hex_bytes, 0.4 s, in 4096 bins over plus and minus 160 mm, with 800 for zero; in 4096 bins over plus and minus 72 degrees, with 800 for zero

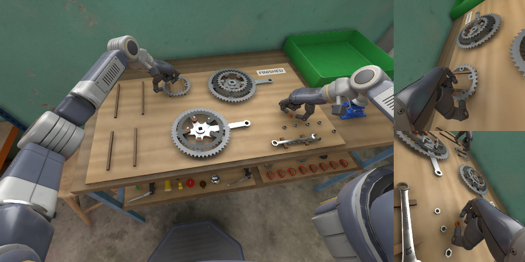R 350 526 423, 0 100 0, -80 0 60, 15, tips 17 26 106, 17 67 108, 6 43 74, -10 40 66, -21 39 60. L -120 510 555, 0 100 0, -73 0 -69, 29, tips 16 -16 107, 16 -77 107, 6 -44 74, -9 -40 66, -21 -39 59. Base. Camera 540, 0 83 56, 100 0 0

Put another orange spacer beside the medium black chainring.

7F780286E800800800D7C800800800800800800800800800800800800800800800800800800800800800B33800800800800800800800800800800800800800800800800800800
